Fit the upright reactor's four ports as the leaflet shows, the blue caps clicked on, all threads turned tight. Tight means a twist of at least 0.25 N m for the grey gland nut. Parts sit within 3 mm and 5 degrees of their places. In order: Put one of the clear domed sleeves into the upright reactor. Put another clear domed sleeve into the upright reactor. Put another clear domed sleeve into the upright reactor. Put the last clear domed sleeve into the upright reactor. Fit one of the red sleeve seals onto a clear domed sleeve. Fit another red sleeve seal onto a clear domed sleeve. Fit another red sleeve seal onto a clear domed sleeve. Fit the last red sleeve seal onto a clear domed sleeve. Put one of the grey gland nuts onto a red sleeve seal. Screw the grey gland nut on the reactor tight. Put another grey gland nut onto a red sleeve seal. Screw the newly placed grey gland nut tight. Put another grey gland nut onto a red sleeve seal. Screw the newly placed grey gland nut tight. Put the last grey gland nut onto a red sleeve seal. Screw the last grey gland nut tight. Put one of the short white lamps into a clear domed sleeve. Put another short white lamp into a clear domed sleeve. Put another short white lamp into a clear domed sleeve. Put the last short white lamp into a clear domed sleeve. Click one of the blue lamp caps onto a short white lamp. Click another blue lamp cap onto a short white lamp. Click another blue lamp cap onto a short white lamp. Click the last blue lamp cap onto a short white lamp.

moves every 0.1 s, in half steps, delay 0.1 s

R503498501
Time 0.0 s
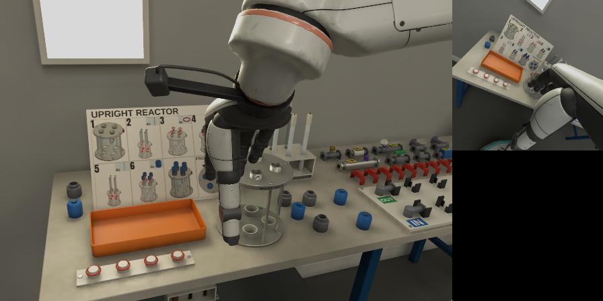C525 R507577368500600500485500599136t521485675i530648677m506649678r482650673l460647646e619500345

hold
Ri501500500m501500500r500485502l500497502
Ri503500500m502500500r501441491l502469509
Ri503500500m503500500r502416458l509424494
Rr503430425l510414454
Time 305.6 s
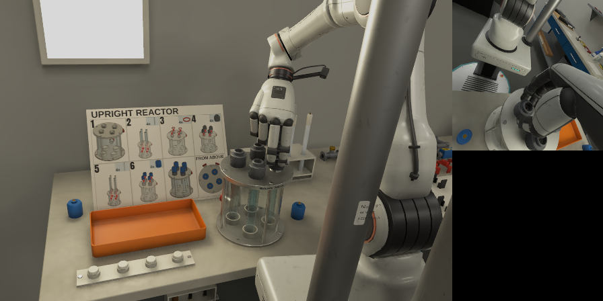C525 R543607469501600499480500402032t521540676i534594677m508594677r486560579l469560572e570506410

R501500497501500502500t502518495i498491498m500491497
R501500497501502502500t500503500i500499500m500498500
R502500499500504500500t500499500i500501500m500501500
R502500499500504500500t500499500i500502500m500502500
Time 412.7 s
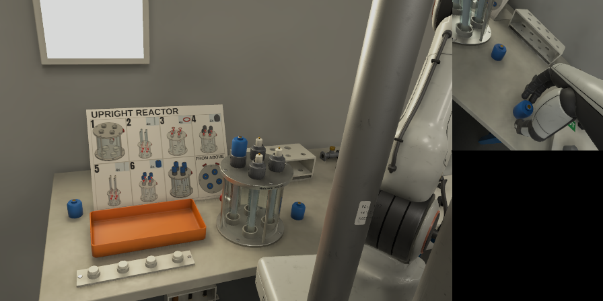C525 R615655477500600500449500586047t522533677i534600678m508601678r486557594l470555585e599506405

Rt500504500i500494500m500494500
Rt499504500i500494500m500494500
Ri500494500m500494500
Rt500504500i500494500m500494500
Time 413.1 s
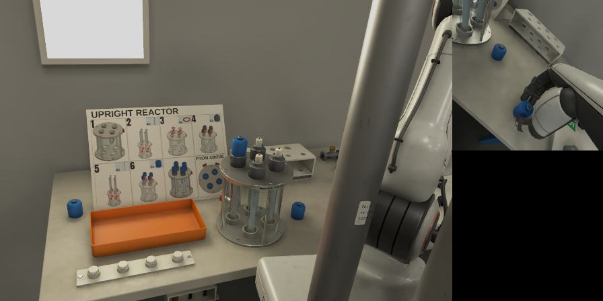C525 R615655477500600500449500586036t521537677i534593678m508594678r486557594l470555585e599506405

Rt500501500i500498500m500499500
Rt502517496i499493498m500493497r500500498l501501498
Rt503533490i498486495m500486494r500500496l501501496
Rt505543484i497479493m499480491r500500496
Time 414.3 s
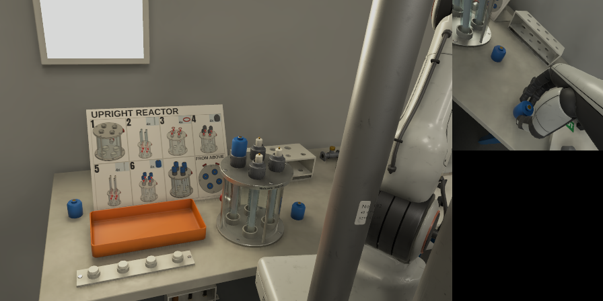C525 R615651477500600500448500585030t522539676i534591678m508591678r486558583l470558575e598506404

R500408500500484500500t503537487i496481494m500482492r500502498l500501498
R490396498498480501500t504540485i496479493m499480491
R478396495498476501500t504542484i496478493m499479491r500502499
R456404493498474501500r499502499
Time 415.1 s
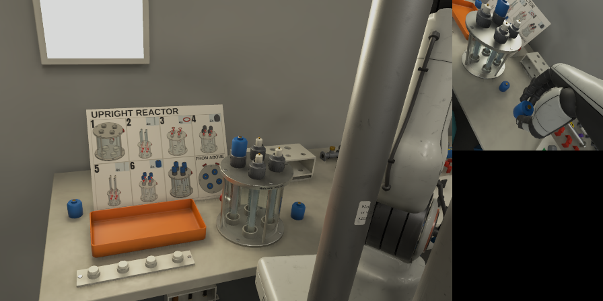C525 R599614474501600501424500564030t522540676i534591678m509591678r485561580l469559572e579500381

R408444485499478503500
R406442482499478503500
R406442482499478503500
R407444484499478503500
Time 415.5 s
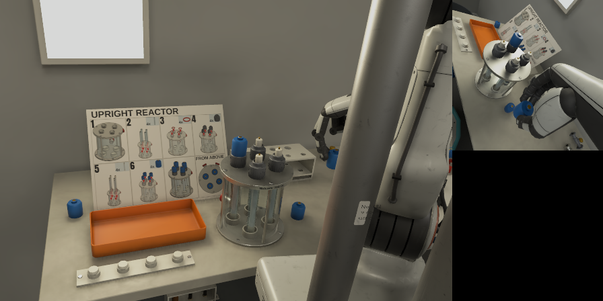C525 R579601470502600500414501551030t522540676i534591678m509591678r485561580l469559572e573501369

R407444484498478505500
R407442484498476505500
R407442484499476503500
R407444484499478503500
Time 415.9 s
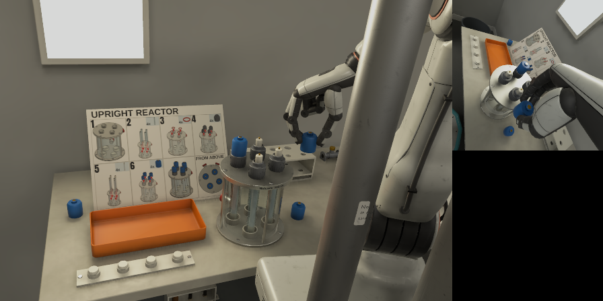C525 R556588466502600500406502533030t522540676i534591678m509591678r485561580l469559572e575503359

R406444482500478504500
R404452483498476505500
R409466483497474504500
R424504486499472503500
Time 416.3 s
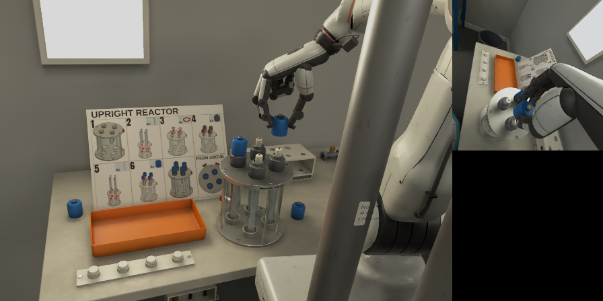C525 R538578462502600500402502518030t522540676i534591678m509591678r485561580l469559572e579503359

R445538489500472504500
R470552495500478504500
R488546499500486504500
R497528499
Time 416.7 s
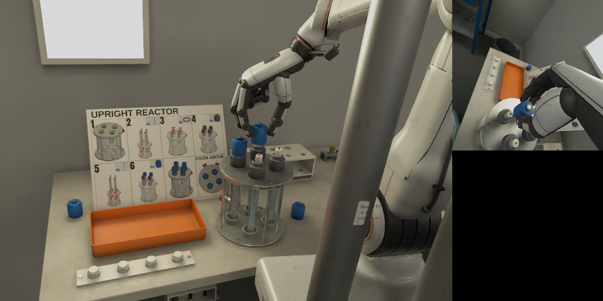C525 R528587461501600500400501499030t522540676i534591678m509591678r485561580l469559572e581501367

R500508500499498503500
hold
hold
hold
hold
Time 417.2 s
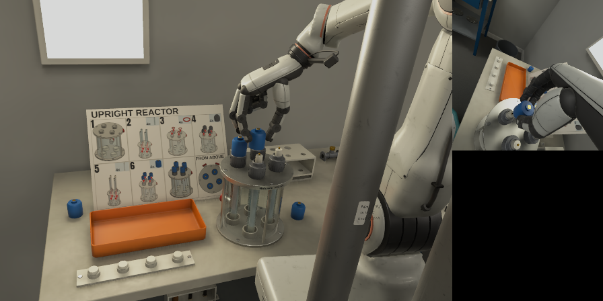C525 R528588461500600500400500499030t522540676i534591678m509591678r485561580l469559572e580501368

R502500499
R504500498
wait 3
R506508486
R512518474
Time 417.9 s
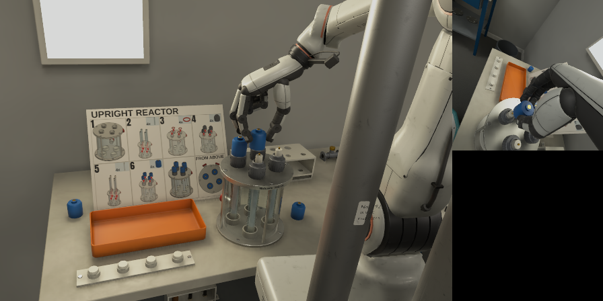C525 R528589460500600500400500499030t522540676i534591678m509591678r485561580l469559572e581501367

R511528481
R505536493
R502536499
R500526500
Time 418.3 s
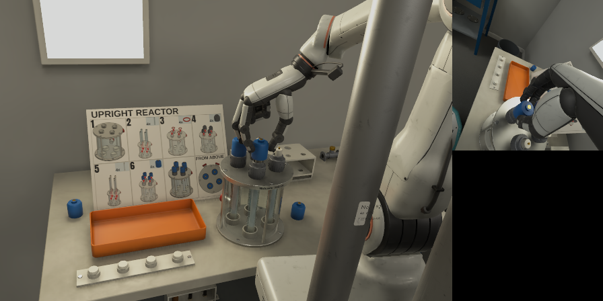C525 R530594457500600500400500499030t522540676i534591678m509591678r485561580l469559572e581501365

R501514497
R502504499
hold
hold
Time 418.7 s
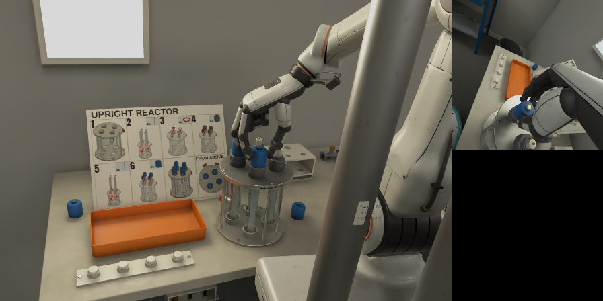C525 R529598457500600500400500499030t522540676i534591678m509591678r485561580l469559572e580501367

R502508499t503538487i497479493m499481492r500501499l500500499
R502520499t502533489i497482494m499483493
R504528498t503538487i497480493m499481492
R504534498t504542484i496479492m499479491l501500501
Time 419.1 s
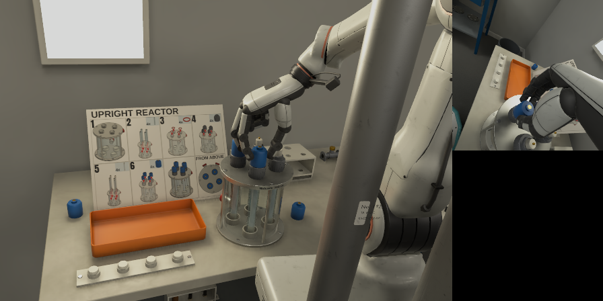C525 R529599457499600500400499499030t521539676i534590678m508591678r486561579l468560571e580501367

R504534498
hold
Rm500480492
hold
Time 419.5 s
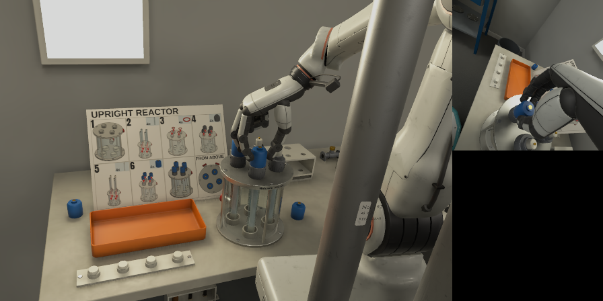C525 R529599457499600501400499499029t521540676i534589677m508591677r486562579l469560572e580501367

R504530498
R504522498
R504512498
R504504498
R504496498
R504496498
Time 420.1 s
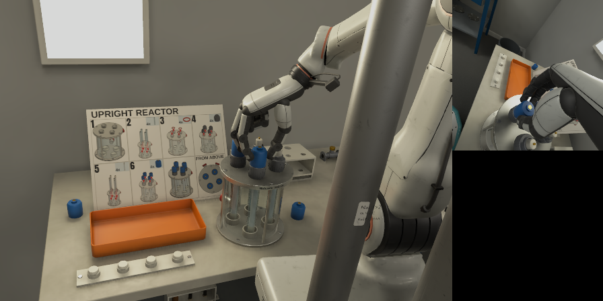C525 R529599457500600500400500498029t521540676i534590678m508591678r486562579l469560572e580501367

hold
R502496499
hold
Rt503532490i497484495m500484494
Rt501511497i499495498m500494498
R502496499500498500500t500499500i500501500m500501500l500500501
R502498499500496500500t500499500i500501500m500501500l500500501
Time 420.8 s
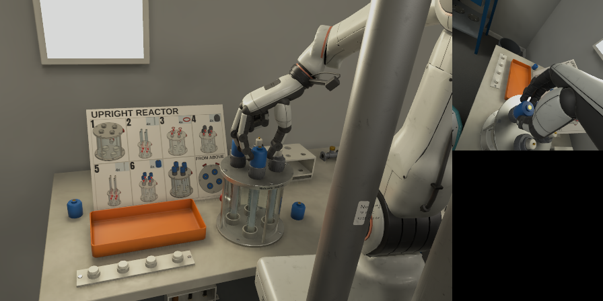C525 R529599457500600500400500498031t521539676i534591678m508592678r486562579l469560572e580501367

R502498499500496500500t500499500i500501500m500501500l501500500
Rt500499500i500502500m500502500l501500500
Rt500495500i500506500m500505500r500499502l501499501
Ri499507500m501507499l500500504
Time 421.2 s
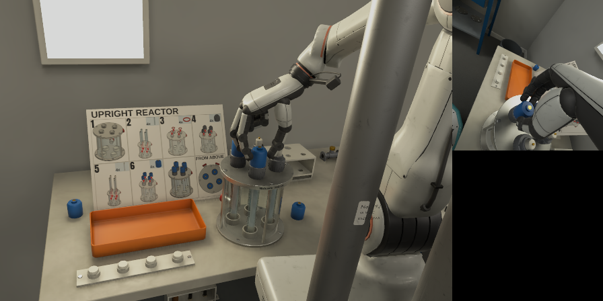C525 R530598457500600500400500496038t521536676i534594678m508595678r486561580l469559572e580501368

Rt500497500i499505500m501504500r500497508l500498505
R502496499m501502500r500498505l501497508
R504478500t501497500i500504500m501503500r500498509
R506456504500504500500r500499507l501500504
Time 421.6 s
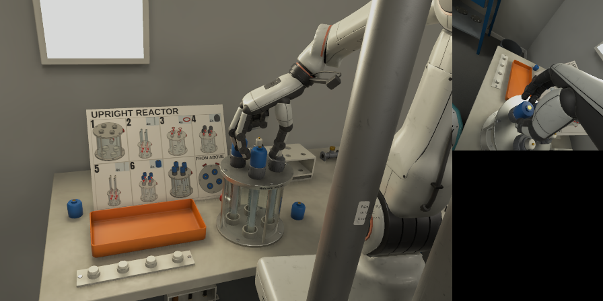C525 R530597457500600500400500496047t521532676i533600678m509600678r486558587l469556581e580501367

R520440513500512500500r500499506l501500502
R538434526500520500500m500501500l501500502
R558460540500534500500
R573492553499544498500l501499502
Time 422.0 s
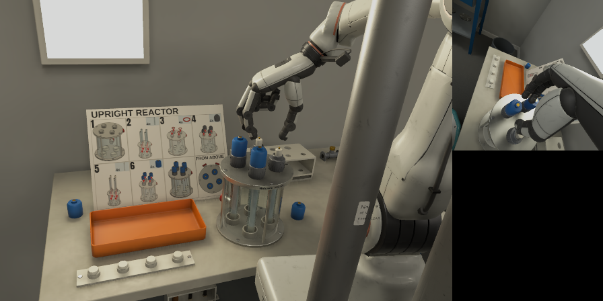C525 R537585462499600500401499513052t522530676i534603678m509603678r486557593l470556583e579502362

R580520558499548498500
R580536558500548500500
R576550554502546499500
R572560551501544497500
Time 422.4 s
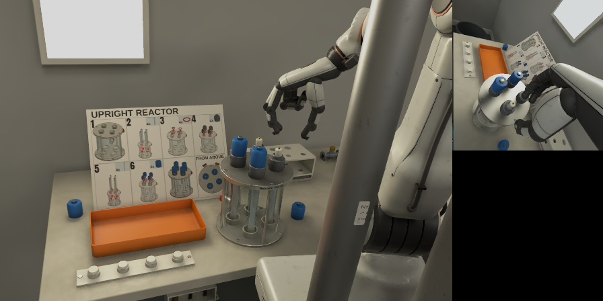C525 R552590474499600499410499543052t522530676i534603678m509603678r486557594l470555585e577502364

R562572543503538496500
R554584536503532496500
R540594527503524496500
R527600518504516498500
